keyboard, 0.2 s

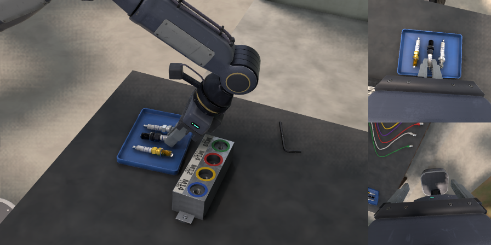R -462 471 500, 0 100 0, -96 0 -28, 110. L 3 726 830, -51 85 14, 26 0 97, 10. Camera 751, 2 64 77, 100 -3 0

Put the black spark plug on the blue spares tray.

L> f1 x4
